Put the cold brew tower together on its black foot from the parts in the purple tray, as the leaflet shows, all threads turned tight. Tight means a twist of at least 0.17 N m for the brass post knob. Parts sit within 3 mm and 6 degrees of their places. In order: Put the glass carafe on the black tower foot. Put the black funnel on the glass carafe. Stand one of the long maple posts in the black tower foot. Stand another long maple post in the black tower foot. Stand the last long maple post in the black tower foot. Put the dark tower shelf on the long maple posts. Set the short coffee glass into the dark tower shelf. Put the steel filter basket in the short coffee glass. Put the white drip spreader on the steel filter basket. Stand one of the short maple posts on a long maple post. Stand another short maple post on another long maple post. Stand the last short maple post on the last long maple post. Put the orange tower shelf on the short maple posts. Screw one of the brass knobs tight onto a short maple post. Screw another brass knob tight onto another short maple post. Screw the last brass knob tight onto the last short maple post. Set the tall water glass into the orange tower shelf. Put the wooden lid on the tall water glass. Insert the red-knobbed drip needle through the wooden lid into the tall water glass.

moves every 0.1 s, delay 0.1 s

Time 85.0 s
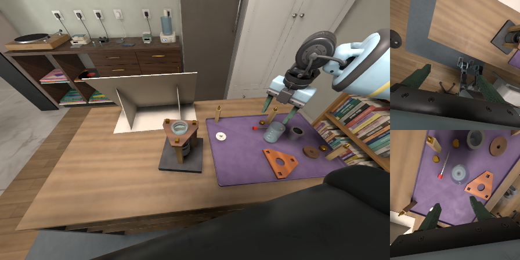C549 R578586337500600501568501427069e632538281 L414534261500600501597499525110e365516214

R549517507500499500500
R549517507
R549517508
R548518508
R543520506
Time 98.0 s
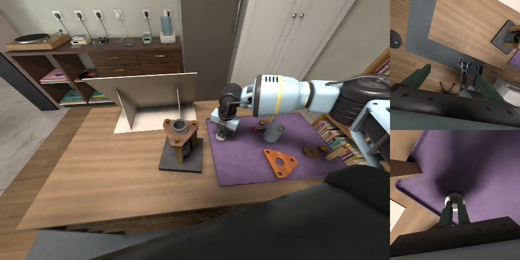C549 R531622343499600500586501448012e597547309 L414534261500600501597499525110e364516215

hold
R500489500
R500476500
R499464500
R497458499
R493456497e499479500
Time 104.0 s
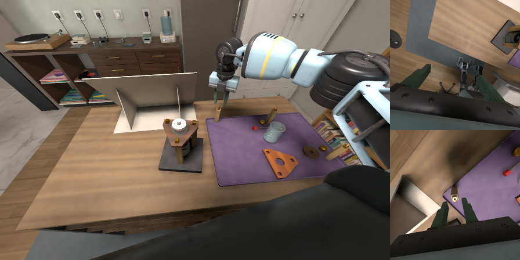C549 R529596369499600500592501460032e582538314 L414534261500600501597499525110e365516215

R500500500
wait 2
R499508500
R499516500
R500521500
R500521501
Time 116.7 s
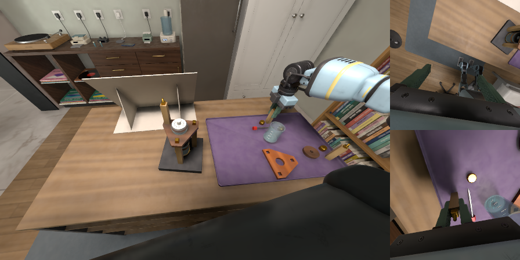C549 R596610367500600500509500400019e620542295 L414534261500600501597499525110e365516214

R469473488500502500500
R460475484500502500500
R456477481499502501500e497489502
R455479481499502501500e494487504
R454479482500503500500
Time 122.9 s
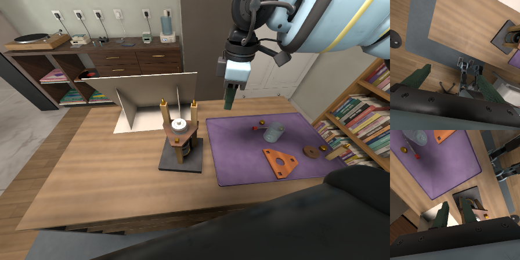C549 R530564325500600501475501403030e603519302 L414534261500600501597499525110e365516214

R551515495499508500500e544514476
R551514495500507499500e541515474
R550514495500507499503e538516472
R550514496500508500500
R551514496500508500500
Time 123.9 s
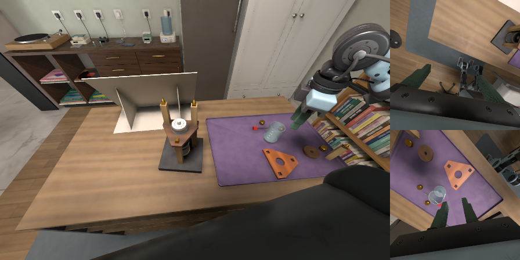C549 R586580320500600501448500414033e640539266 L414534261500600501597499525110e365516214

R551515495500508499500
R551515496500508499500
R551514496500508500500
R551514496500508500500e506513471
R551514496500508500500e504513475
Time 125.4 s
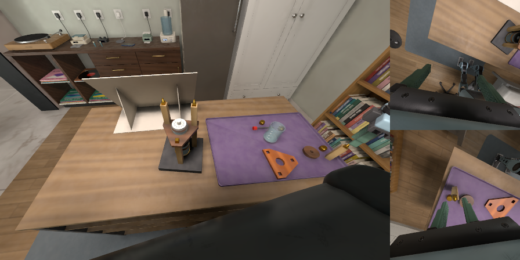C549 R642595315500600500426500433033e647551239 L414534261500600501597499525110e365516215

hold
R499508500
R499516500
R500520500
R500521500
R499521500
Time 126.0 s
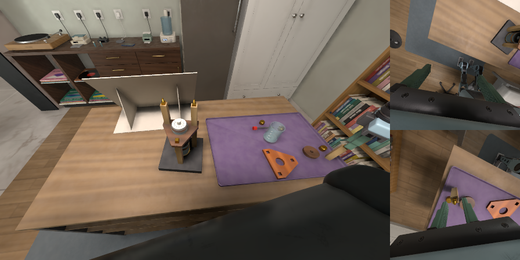C549 R642602315500600500426500433033e647551238 L414534261500600501597499525110e365516215

R500521500e500503498
R500519500e500503499
R500516500e500501499
R500509500e500500499
hold
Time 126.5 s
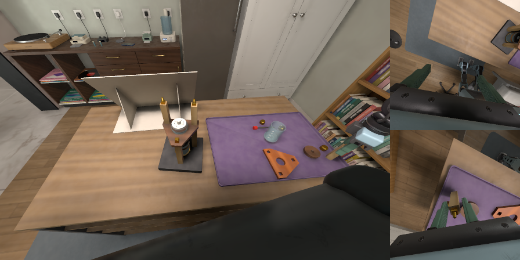C549 R641611315500600500426500433033e647550238 L414533260500600501597499525110e365516215

hold
R500500500500499500467
hold
hold
hold
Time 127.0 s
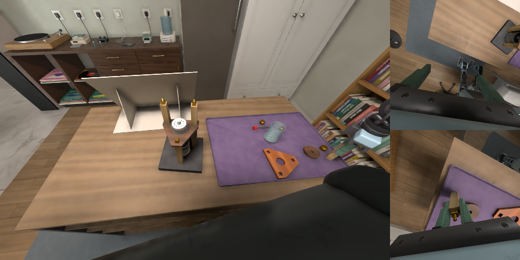C549 R641612315500600501426500433019e647551238 L414533260500600501597499525110e365516215

hold
hold
R499490500
R495479500
R480476499500498500500
R464477498500495500500
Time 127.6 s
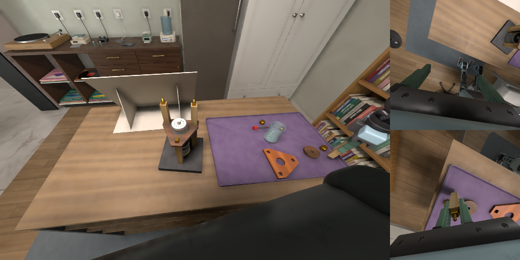C549 R638605315500600501427500432019e647550238 L414533260500600501597499525110e365516215

R454480498500493500500e499500507
R450483498500493500500e499498512
R449485498499493500500e498495518
R448486497499493501500
R448485498500493501500
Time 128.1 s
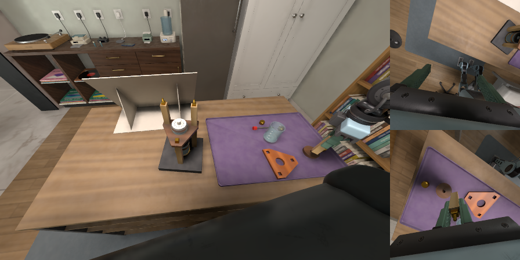C549 R611596314500600501437501423019e646549246 L414534261500600501597499525110e365516215

R448485497500493501500
R449485497499493500500
R449485498499492500500
R448486498500492501500
R448486498500493501500
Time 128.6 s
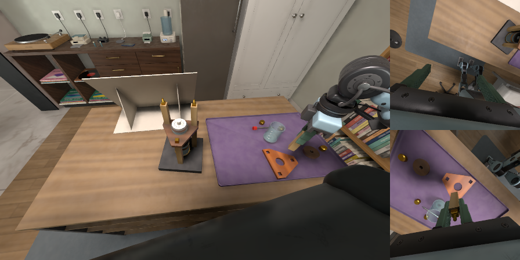C549 R583588313500600500448501414019e642541263 L414534261500600501597500525110e365516214

R449485498500493500500e479480539
R449485498500493500500e475476540
R449485498500493501500
R448485498499493501500
R449486498499493501500
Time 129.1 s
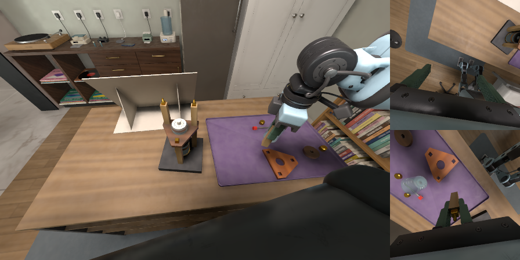C549 R555580312500600500460500408019e627530286 L414534261500600501597500525110e365516215

R448485498500493500500e460478534
R448485498500493500500e456477531
R448485498500493501500e455478526
R449486498500493501500
R449485498501493501500
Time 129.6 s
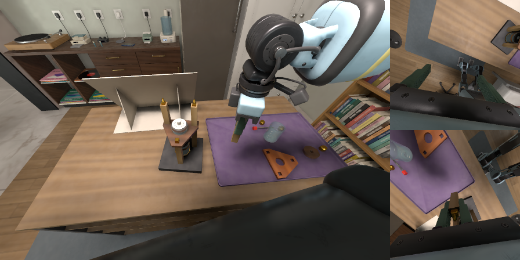C549 R526572310500600499473499404019e603518302 L414534261500600501597500525110e365516215

R449485498501493500500
R448485497500492500500
R448486498500492501500e450487509
R449487498500493501500
R452490498500493501500
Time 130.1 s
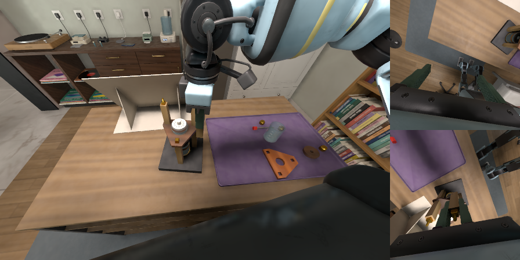C549 R498564309500600500487500401019e575511309 L414534261500600501597500525110e365516215

R457496498500494500500
R474506499
R491514500501499501500
R500511501
R501503500
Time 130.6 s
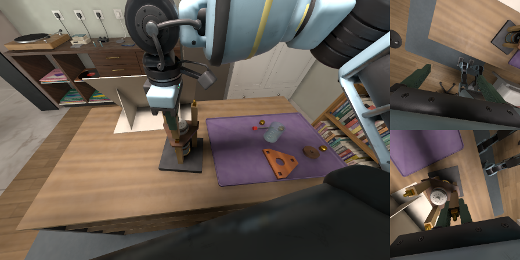C549 R486567308499600500492500400019e563513310 L414534261500600501597499525110e364516214

hold
hold
hold
hold
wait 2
R500504500
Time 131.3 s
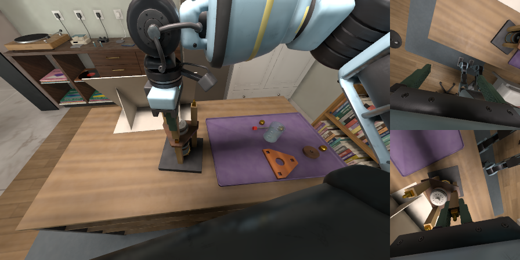C549 R486567308499600500492500400019e564513310 L414534261500600501597499525110e365516215

R500509500500501500500
R500510500
R500509500
hold
hold
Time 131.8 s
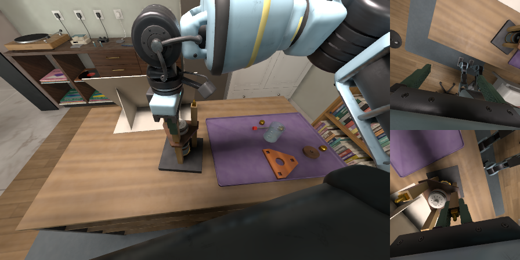C549 R486571308499600500491500400019e564515311 L414534261500600501597499525110e365516214

hold
R500503500
R500505500
R500506500
R500505500
R500504500
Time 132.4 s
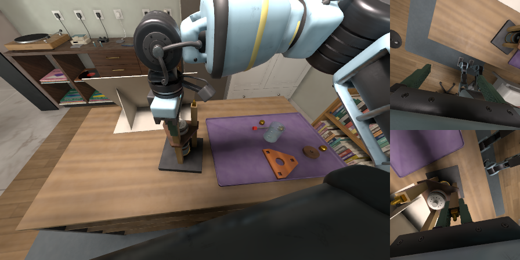C549 R486573308499600500491500400019e563516311 L414534261500600501597499525110e365516214

hold
hold
R500501500500500500511
hold
hold
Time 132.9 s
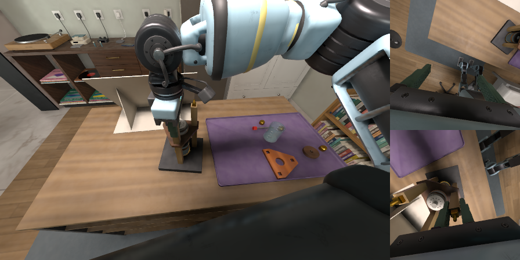C549 R486573308499600500491500400030e563516311 L414534261500600501597499525110e365516215

hold
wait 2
R500490500e500492497
R500477500e500487495
R500466500e500482493
R503464500e502483493
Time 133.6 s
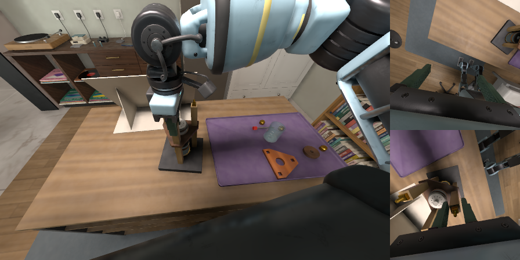C549 R486567308499600500491500400030e564511309 L414533261500600501597499525110e365516214

R517479499500497499500
R533500499499493499503
R543516499499492500500
R546523498500491500500
R546526497500491500500
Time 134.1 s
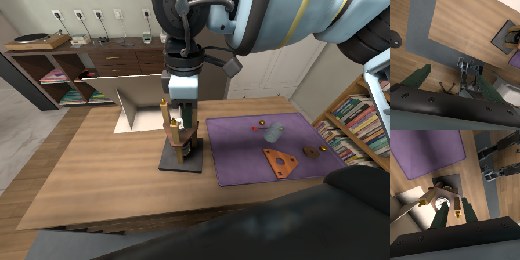C549 R501564308499600500501500400033e581514308 L414534261500600501597499525110e364516214

R545526498500491500500e544516493
R546526498500491500500
R545526498500491500504
R545526497499491499500
R545525497499491499505
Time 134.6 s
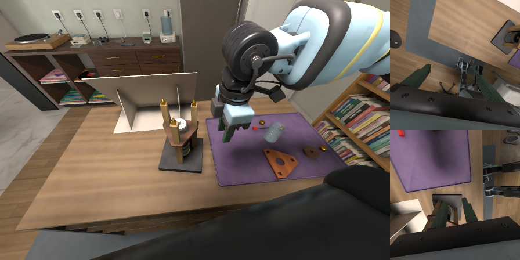C549 R526578307499600500518501402037e605524302 L414534261500600501597499525110e364516214

R546526498500491500500
R546526498500491500500e541518471
R546526498500491500500
R545525498500492500503
R545526497500492499500
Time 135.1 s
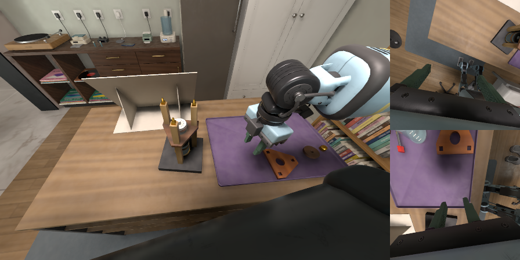C549 R551592305499600500535501406041e628536285 L414533261500600501597499525110e365516214

R545526497500491499500
R545526498500491500500
R545525498500491500503
R545526498500491500500
R544525498501491499500
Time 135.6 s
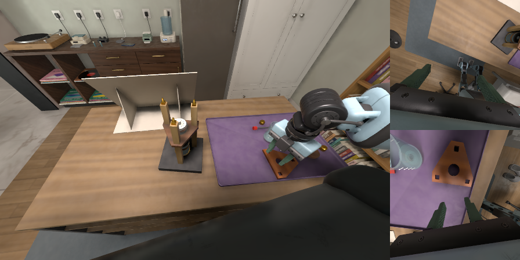C549 R578608304499600500551500414044e642544262 L414533261500600501597499525110e365516215

R540523498501492499500
R533519498500494500500
R520511499500497500500
hold
hold
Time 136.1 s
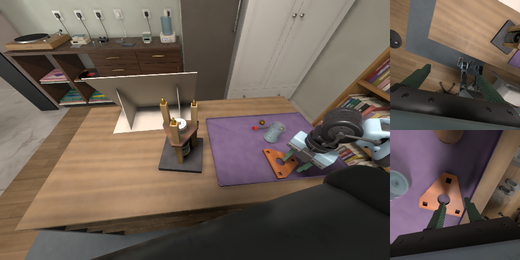C549 R592616303500600501559501419044e646546250 L414533261500600501597499525110e364516215

hold
hold
R500509501
R500518501
R500521501
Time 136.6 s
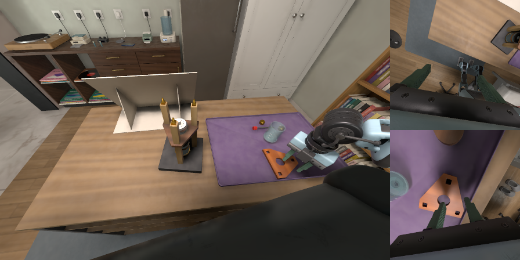C549 R592618304500600501559501419044e646546251 L414533261500600501597499525110e365516215

R500518500
R500510500
R500503500
hold
R500500500500499500460
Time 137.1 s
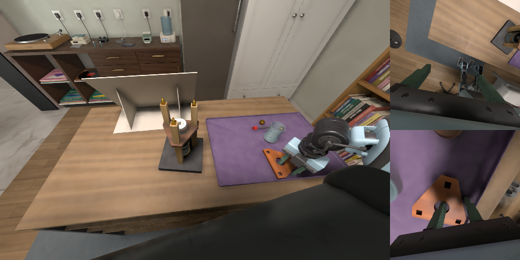C549 R592624304500600501559501419044e645546253 L414533261500600501597499525110e365516215

R500500500500499500460
R500500500500500500460
R500500500500500500467
hold
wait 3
R500488500
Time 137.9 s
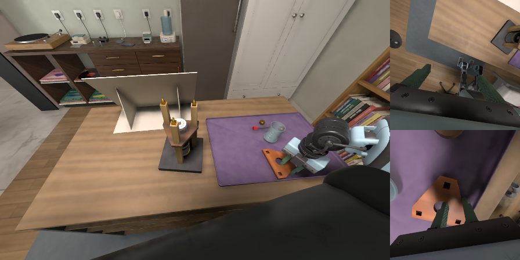C549 R592624304500600501559500419032e645546253 L414533261500600501597499525110e365516215

R500475500
R499464500e502501489
R499458500e502502490
R497456500e501501496
R494457500500501500500
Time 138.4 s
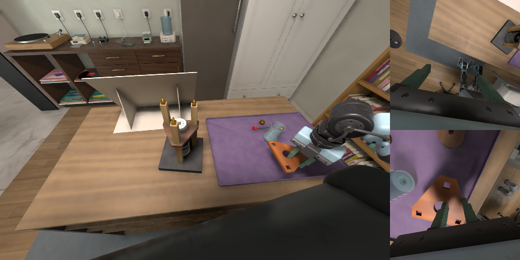C549 R591605304500600501559501420032e646546249 L414534261500600501597499525110e365516215

R487461499499506500500
R479464498499511500500
R471470497500514500500
R466474497500517500500
R462475497499518500500
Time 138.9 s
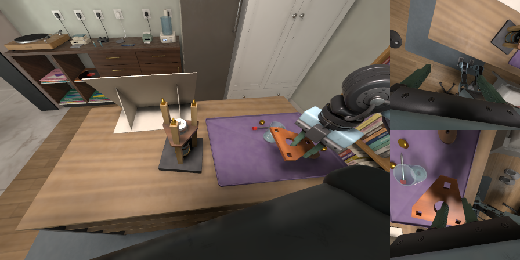C549 R579587302500600501541501409032e643542260 L414534261500600501597500525110e365516215

R461476497500518500500
R460476497500519500500
R460477497500519501500e476477536
R460477497500519501500
R461478498500519500500
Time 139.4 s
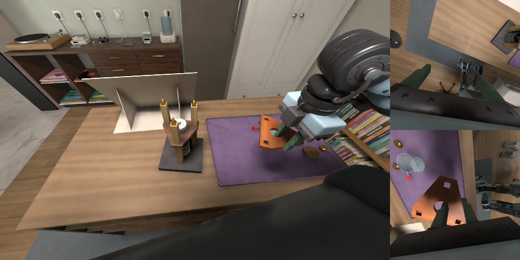C549 R557574301500600501507501400032e631531281 L414534261500600501597500525110e365516215

R461480500499519500500
R461481502500519500500
R462482502500519500500e466475523
R461483503500519501500
R459483505500519501500
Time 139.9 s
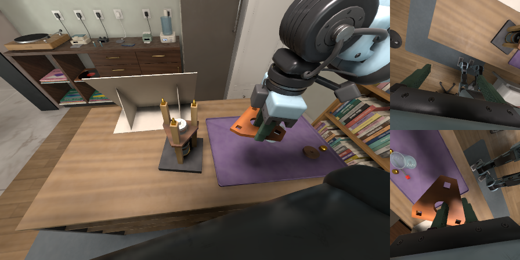C549 R536564301500600500472500404032e612518296 L414534261500600501597500525110e365516215

R457484508500518500500
R456486510500518500500
R457488511501518500500
R458489512501519500500e459482508
R458490514501519501500e458484506
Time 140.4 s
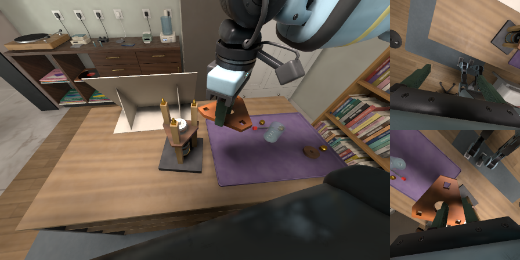C549 R513556306500600500440500420032e589508304 L414534261500600501597500525110e365516215

R458491515501518501500e459488505
R457492516500518500500e457490504
R457492516500518500500
R458493516501518500500
R462497514501517500500
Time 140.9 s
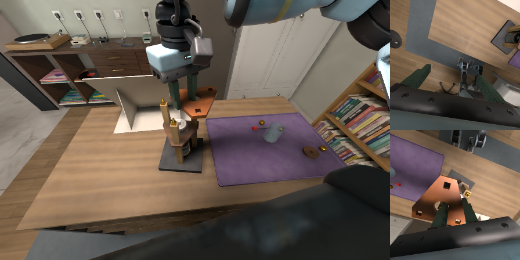C549 R489552315500600499417500445032e565504306 L414534261500600501597500525110e365516215

R468502512501515501500
R481510508501509501500
R494515503
R500511501
hold
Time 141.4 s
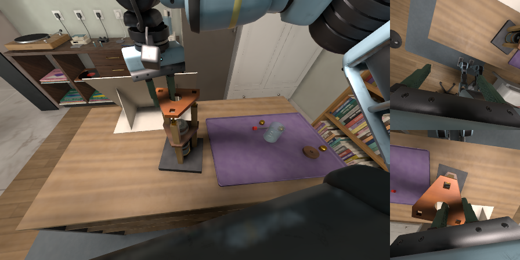C549 R480556318499600500410499457032e556506306 L414534261500600501597499525110e364516214

hold
hold
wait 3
R500505499
R500510499500501500500
R500512499
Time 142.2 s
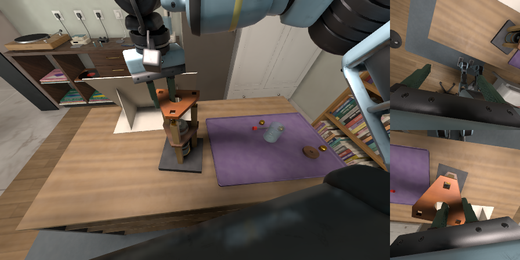C549 R480558318499600500410499457032e557507307 L414534261500600501597499525110e365516215

R500511499500501500500
R500510500
R500508500
R500504500
hold
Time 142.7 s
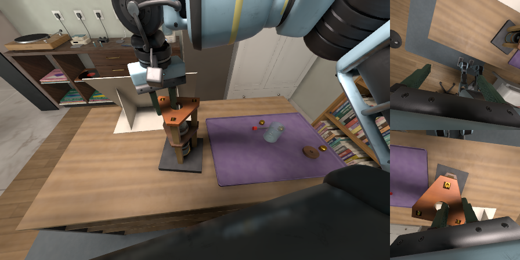C549 R480563318499600500409499459032e557508308 L414534261500600501597499525110e364516214

R500500500
hold
R500501500
R500503500
R500505500
R500504500
hold
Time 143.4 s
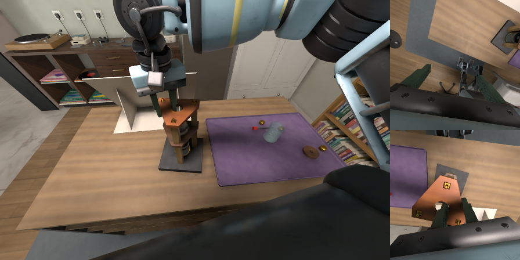C549 R480564318499600500409499459032e557509308 L414534261500600501597499525110e365516215

hold
R500502500500500500511
hold
hold
hold
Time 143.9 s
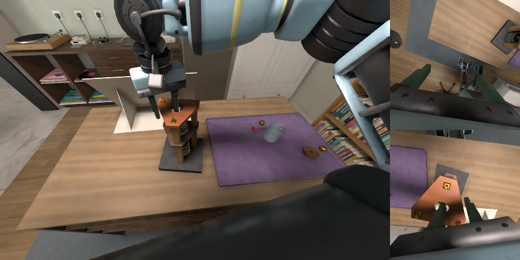C549 R480565318499600500409499459043e557509308 L414534261500600501597499525110e365516215

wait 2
R500489500
R501479500e500488494
R508473501500498500500
R518473502500495500500
R532484504500489500500
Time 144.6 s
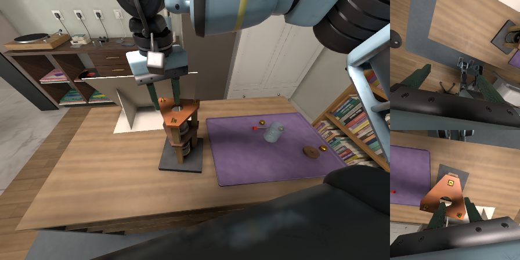C549 R484554318499600500411499455043e560504306 L414534261500600501597499525110e365516215

R544498505500485500500
R550505505499483500500
R551507505499483499500
R551508505500483499500e547511495
R551508505500483500500e547512492
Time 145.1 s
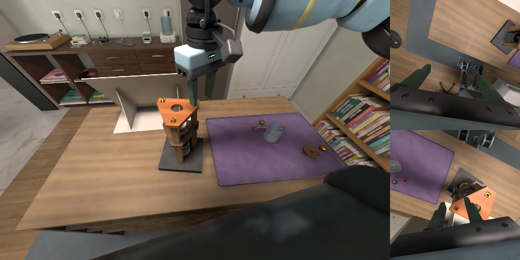C549 R510556321499600500428500430043e585509305 L414534261500600501597499525110e365516214

R551508506500483500500e546515490
R551510508500483500500e543517488
R549511509499483500500e540517486
R549513510499483499500
R548514512500483499500
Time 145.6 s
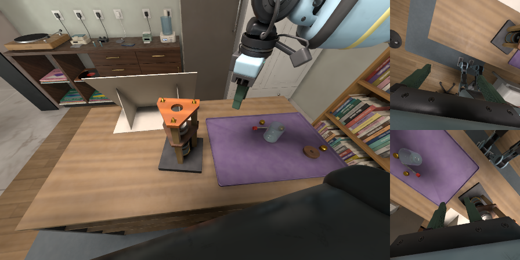C549 R537561325499600500454499411043e609518298 L414533261500600501597499525110e365516214

R547515513500483500500
R547517514500482500500
R546518516500482500500e526515481
R545520517500482500500
R544520518501482500497
